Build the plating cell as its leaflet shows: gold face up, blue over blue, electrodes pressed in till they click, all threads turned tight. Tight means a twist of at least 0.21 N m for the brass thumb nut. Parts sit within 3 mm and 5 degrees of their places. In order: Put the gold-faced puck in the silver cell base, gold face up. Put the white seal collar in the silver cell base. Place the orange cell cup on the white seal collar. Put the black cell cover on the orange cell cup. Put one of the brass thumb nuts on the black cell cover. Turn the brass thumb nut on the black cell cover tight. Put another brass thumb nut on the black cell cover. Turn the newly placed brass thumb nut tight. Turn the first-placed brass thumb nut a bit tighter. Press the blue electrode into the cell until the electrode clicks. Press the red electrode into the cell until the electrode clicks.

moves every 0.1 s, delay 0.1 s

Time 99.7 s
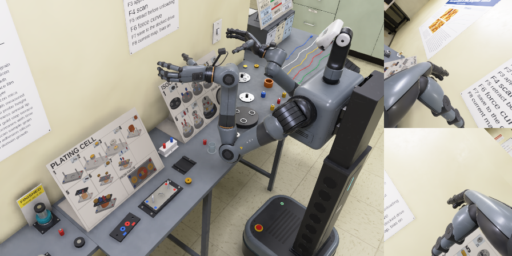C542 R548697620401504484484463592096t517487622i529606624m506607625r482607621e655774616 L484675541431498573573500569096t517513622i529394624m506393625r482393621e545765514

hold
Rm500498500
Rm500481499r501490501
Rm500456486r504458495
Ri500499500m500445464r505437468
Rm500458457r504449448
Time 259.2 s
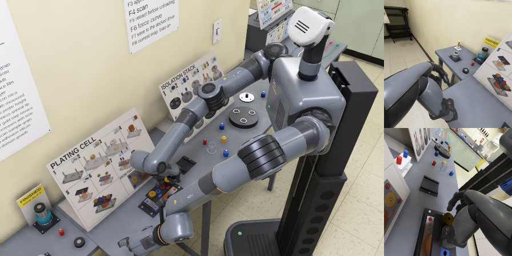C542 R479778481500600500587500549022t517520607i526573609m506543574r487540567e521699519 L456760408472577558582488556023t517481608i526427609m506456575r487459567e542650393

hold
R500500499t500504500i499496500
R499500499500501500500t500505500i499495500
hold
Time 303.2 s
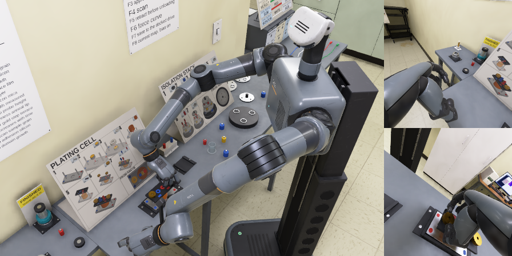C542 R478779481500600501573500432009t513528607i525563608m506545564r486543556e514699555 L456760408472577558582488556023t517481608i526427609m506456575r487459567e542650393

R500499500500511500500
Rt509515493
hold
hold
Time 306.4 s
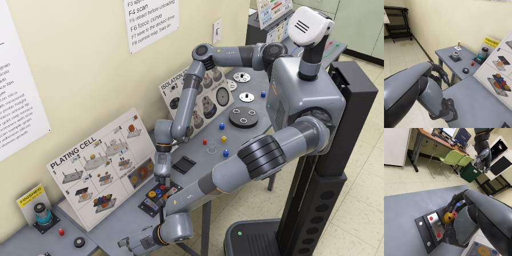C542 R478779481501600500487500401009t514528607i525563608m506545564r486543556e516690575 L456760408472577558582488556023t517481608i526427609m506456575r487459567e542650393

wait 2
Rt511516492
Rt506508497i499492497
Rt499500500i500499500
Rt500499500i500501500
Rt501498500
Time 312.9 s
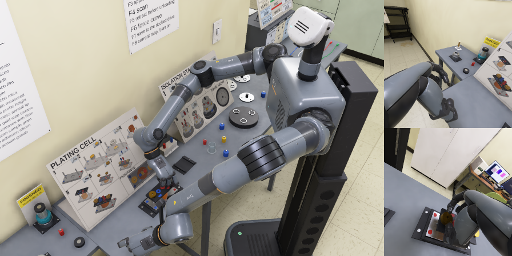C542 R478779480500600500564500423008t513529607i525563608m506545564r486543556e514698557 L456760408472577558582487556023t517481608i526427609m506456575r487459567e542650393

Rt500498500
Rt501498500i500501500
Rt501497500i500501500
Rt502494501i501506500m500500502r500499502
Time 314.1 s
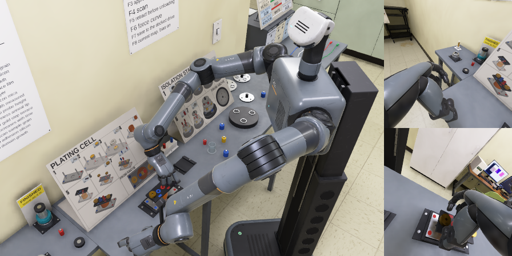C542 R478774480500600501559500419023t517519607i526574609m506544574r487540566e513696561 L456760408472577558582488556023t517481608i526427609m506456575r487459567e542650393

R496488496500528500500e502484524
R493491493500533500500e501484519
R491495491500536500500e500482514
R491498490499536500500e499481508
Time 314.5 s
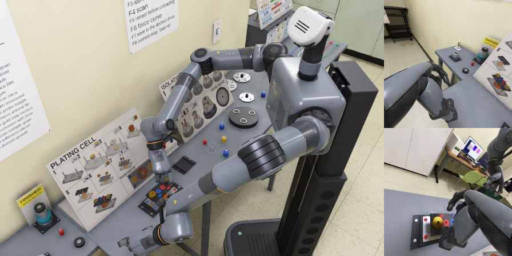C542 R475771478500600501514501401023t517519607i526573609m506543575r487540567e514689569 L456760408472577558582488556023t517481608i526427609m506456575r487459567e542650393

R491499490499533500500
R492500490500531500500e499493500
R492500490500531501500e505518507
R491500490499534501500e508536506
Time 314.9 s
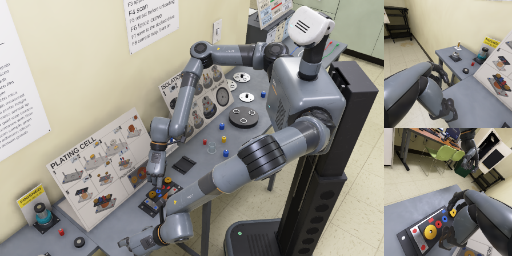C542 R471770473501600501466502406023t517519607i526573609m506543575r487540567e514687570 L456760408472577558582488556023t517481608i526427609m506456575r487459567e542650393

R489500490499536501500
R489501489500536501500
R489501489500536501500
R489502488500537502500
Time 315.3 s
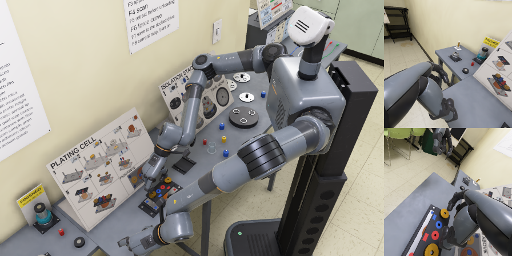C542 R466770468501600500418501442023t517519607i526573609m506543575r487540567e516701567 L456760408472577558582488556023t517481608i526427609m506456575r487459567e542650393

R491504490501534501500
R493507493501530501500e501514472
R496507497501524501500
R498505499501515501500
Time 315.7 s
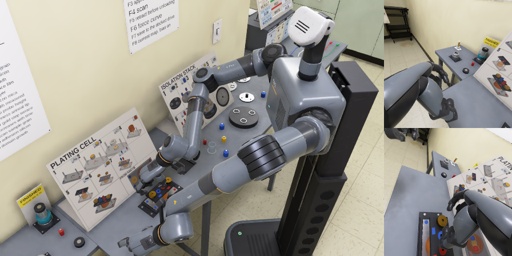C542 R464773465501600500403501477023t517519607i526573609m506543575r487540567e517708556 L456760408472577558582488556023t517481608i526427609m506456575r487459567e542650393

R500504500501508501500
hold
hold
R500501500500500500500
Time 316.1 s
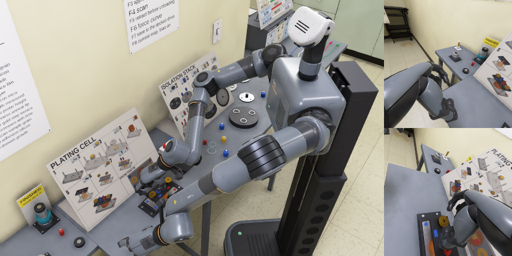C542 R464774465500600501401500484023t517519607i526573609m506543575r487540567e518709554 L456760408472577558582488556023t517481608i526427609m506456575r487459567e542650393

R500507500
R501513500
R501512500
R500509500
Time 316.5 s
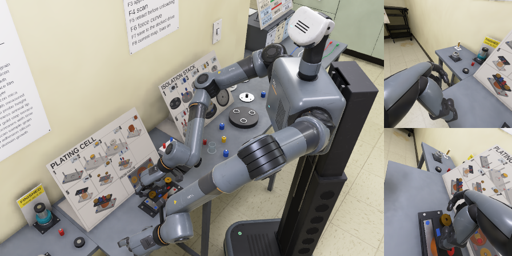C542 R464778465500600501401500484023t517519607i526573609m506543575r487540567e519711553 L456760408472577558582488556023t517481608i526427609m506456575r487459567e542650393

R500505500
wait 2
Rt501502500i500497500
Rt500505500i499495500
hold
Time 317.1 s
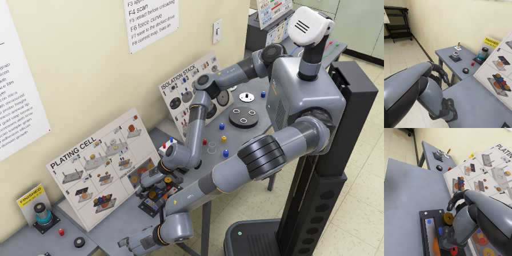C542 R464779465500600501401500484021t517520607i526572609m506543575r487540567e519712553 L456760408472577558582488556023t517481608i526427609m506456575r487459567e542650393

R501499500500501500500i500495500
Rt500502500i499495500
Ri499495500
R500500500500501500500t500502500i499495500
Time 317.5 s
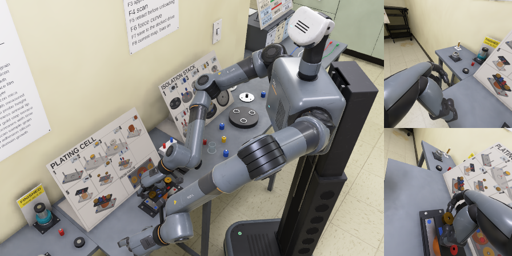C542 R464779465500600501401500485014t517524607i526566609m506543575r487540567e519712553 L456760408472577558582488556023t517481608i526427609m506456575r487459567e542650393

Rt500499500i500499500
Rt501506498i500494497m500500499r500500499
R500500500500501500500t502514495i499487493m500500497r500500497
R500500500500503500500t503519493i499483490
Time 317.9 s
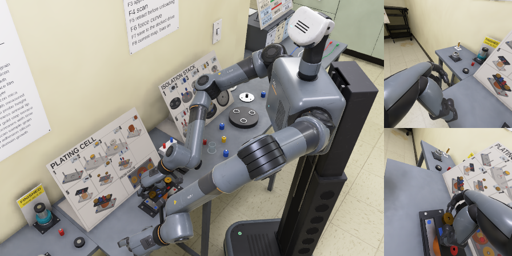C542 R464779465500600501401500486012t517525607i525564609m506544574r487540566e519712552 L456760408472577558582488556023t517481608i526427609m506456575r487459567e542650393

R500500500500506500500m500500497r500500497
R501500500500511500500t503519492i498482490m500500497r500500497
R501499501500516500500m500500497r500500497
R500500501500518500500m500500497r500500497e502502485
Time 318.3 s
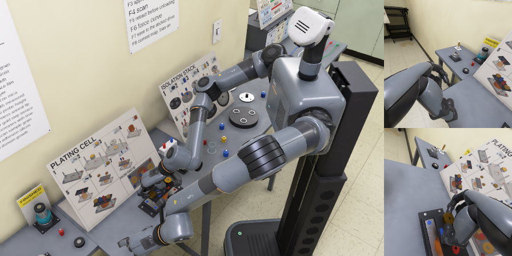C542 R464779465500600501400500499009t515528607i525563608m506544570r487540562e520714549 L456760408472577558582488556023t517481608i526427609m506456575r487459567e542650393

R501500501500517500500m500500497r500500497
R501499501500514500500
R501500502500511500500t508518492m500500497r500501498
R501500502
